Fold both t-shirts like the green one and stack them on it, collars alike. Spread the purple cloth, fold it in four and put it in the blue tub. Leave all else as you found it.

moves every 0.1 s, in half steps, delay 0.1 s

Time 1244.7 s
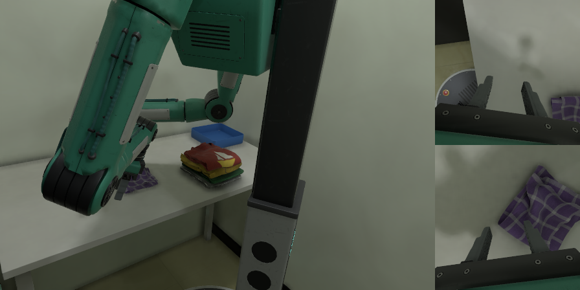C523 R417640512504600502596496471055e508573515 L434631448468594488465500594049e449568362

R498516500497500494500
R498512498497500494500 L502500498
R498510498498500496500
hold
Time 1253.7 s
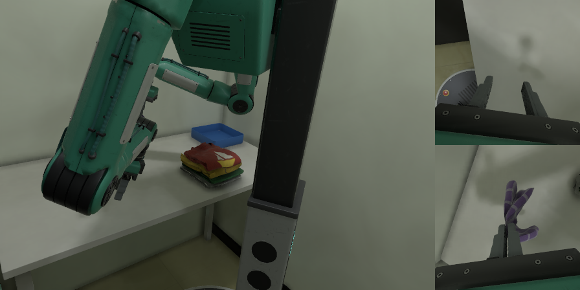C523 R429595539481597518595522480004e529569534 L434631448468594488465500594049e449568362

hold
hold
hold
hold
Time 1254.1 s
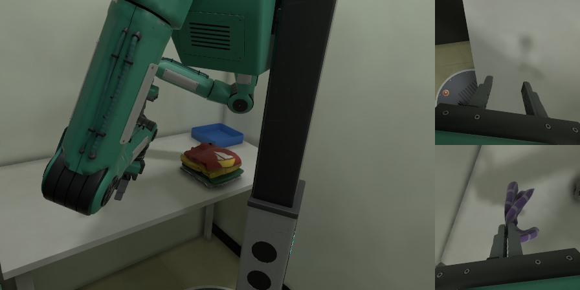C523 R429595541482597518596522480004e529568535 L434631448468594488465500594049e449568362

hold
hold
R501498496
hold
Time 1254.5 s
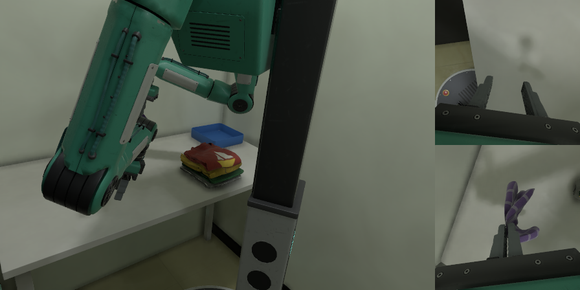C523 R429595540482597518596522480004e529569535 L434631448468594488465500594049e449568362

hold
hold
hold
hold
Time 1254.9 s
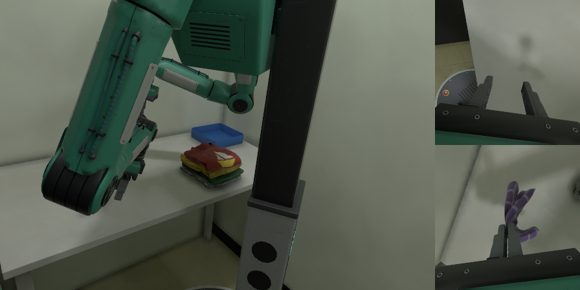C523 R429595540482597518596522480004e529569535 L434631448468594488465500594049e449568362

hold
hold
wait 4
R505498509500494498500
R510498519501490496500
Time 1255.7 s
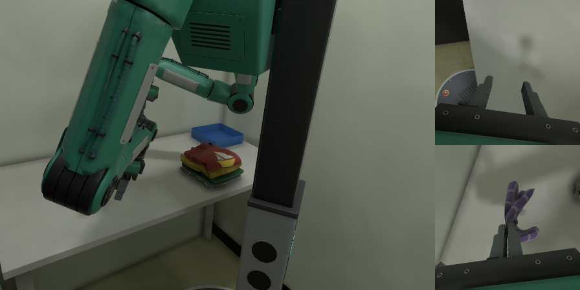C523 R430595541482597518596521481004e529568536 L434631448468594488465500594049e449568362

R514498531501486494500
R517498536501482492500
R517498542503480492500
R520498546503478492500
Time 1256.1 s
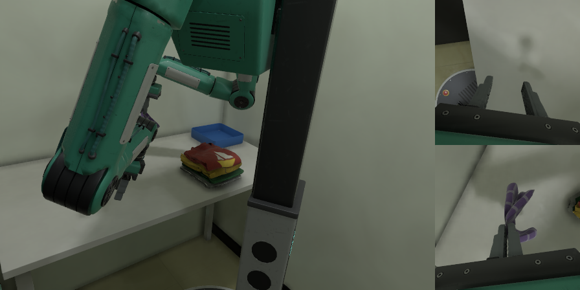C523 R433595549486597518599516494004e531565543 L434631448468594488465500594049e449568362

R524498547503476490500
R526496545505478489500e516472546
R525496541505478491500e516470544
R525498539505476491500
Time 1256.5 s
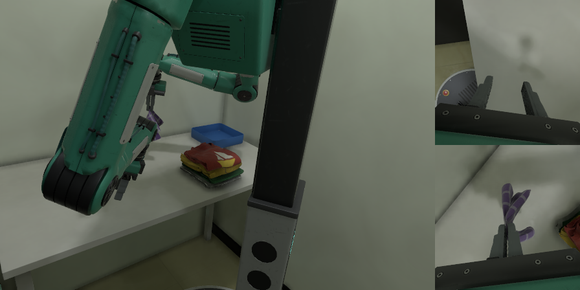C523 R437595558489598518599509509004e534561550 L434631448468594488465500594049e449568362

R529498539505476491500
R531498538505478489500
R531498538505478489500
R531498538507478491500
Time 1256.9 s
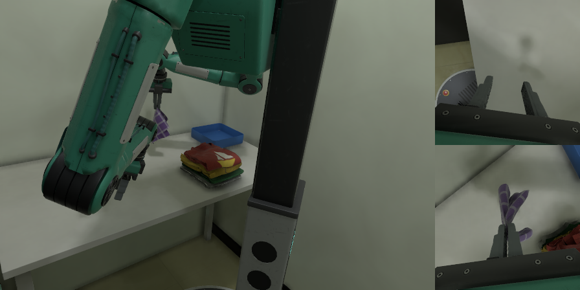C523 R443595567493598520596501526004e539555558 L434631448468594488465500594049e449568362

R531498537507478491500
R531498537507478491500
R533500536507478491500
R534500534507478491500
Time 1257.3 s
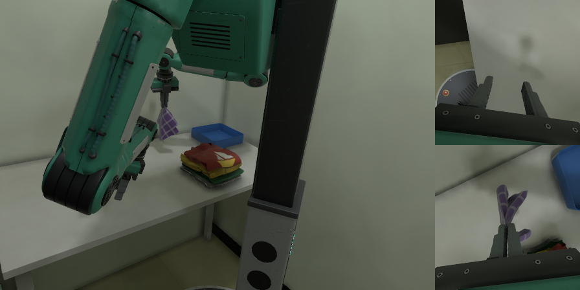C523 R449595576496597524590493542004e544548565 L434631448468594488465500594049e449568362

R534498534509478493500
R536498534509478493500
R534500532509480493500
R531500526507482493500
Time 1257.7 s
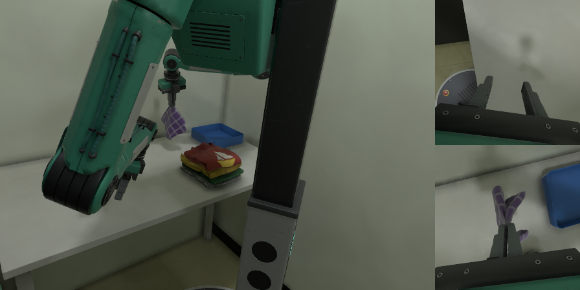C523 R458595585497595531581484557004e552539571 L434631448468594488465500594049e449568362

R527500521505484495500
R520498514506488497500
R511498505
hold
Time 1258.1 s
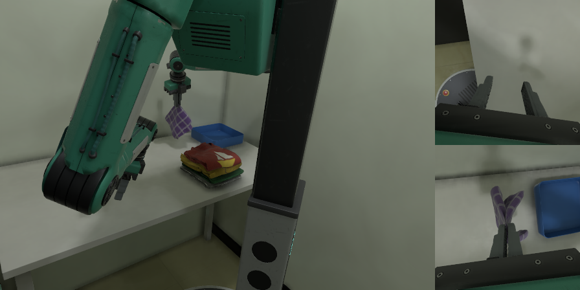C523 R462596588497594534575480563004e556534574 L434631448468594488465500594049e449568362

hold
hold
hold
Re503532473
